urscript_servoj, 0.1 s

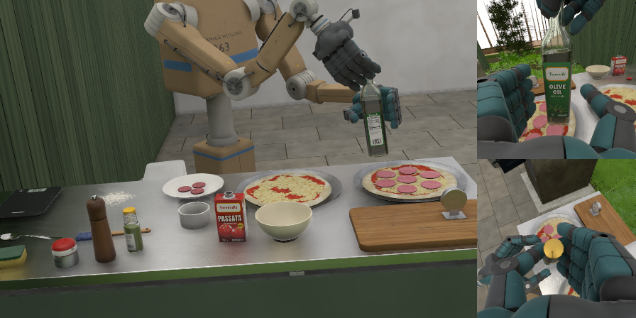R joints 53 -6 91 4 -99 93, 707 -11 339, 62 24 -75, 32 -95 -3, 16, tips 0 -30 180, 43 12 184, 14 12 184, -14 12 184, -43 12 184. L joints 22 8 76 93 -47 2, 689 55 194, 63 -78 0, -77 -63 -13, 91, tips 0 60 180, 43 -57 183, 14 -57 183, -14 -57 183, -43 -57 183. Torso joints 669. Camera 1755 -1454 741, -71 62 -34, 68 73 -10
servoj([0.9323, -0.0978, 1.5863, 0.0722, -1.7233, 1.6276]) # right
rq_move(228) # right
set_thumb([0.000, -0.030, 0.180]) # right
set_index([0.043, 0.012, 0.184]) # right
set_middle([0.014, 0.012, 0.184]) # right
set_ring([-0.014, 0.012, 0.184]) # right
set_little([-0.043, 0.012, 0.184]) # right
servoj([0.3817, 0.1409, 1.3291, 1.6174, -0.8156, 0.0284]) # left
rq_move(106) # left
set_thumb([0.000, 0.060, 0.180]) # left
set_index([0.043, -0.057, 0.183]) # left
set_middle([0.014, -0.057, 0.183]) # left
set_ring([-0.014, -0.057, 0.183]) # left
set_little([-0.043, -0.057, 0.183]) # left
set_torso([0.669])

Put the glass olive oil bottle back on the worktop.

servoj([0.9283, -0.0463, 1.5906, 0.1077, -1.7211, 1.6420]) # right
rq_move(253) # right
set_thumb([0.000, -0.003, 0.169]) # right
set_index([0.043, 0.000, 0.179]) # right
set_middle([0.014, 0.000, 0.179]) # right
set_ring([-0.014, 0.000, 0.179]) # right
set_little([-0.043, 0.000, 0.179]) # right
servoj([0.3707, 0.1483, 1.3408, 1.6259, -0.8204, 0.0283]) # left
rq_move(105) # left
set_thumb([0.000, 0.061, 0.180]) # left
set_index([0.043, -0.057, 0.184]) # left
